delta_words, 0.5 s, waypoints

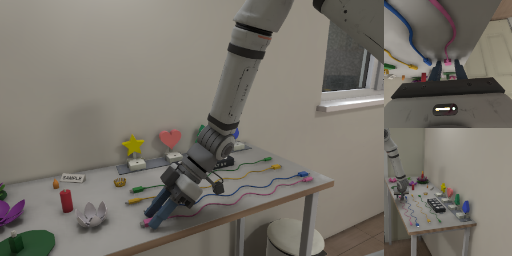R -95 324 463, -66 70 -28, 39 1 -92, 32. Camera 339, -1 25 97, 100 2 0

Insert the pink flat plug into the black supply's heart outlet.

R right 0 tipaway 0 close 32
